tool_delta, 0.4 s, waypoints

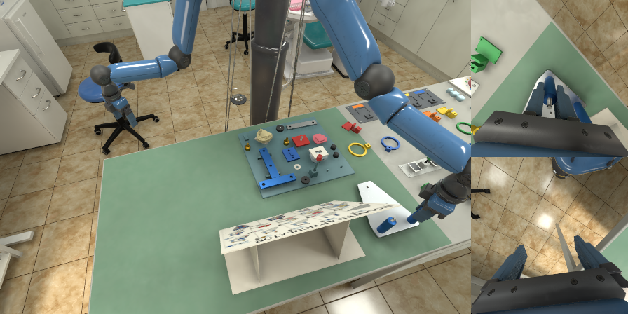R -524 695 778, 0 100 0, 85 0 -53, 94. L 543 688 302, 0 100 0, -66 0 -75, 24. Base. Camera 761, -3 79 62, 100 4 0

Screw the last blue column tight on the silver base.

R500500500 L500501503500500496515 B500500500
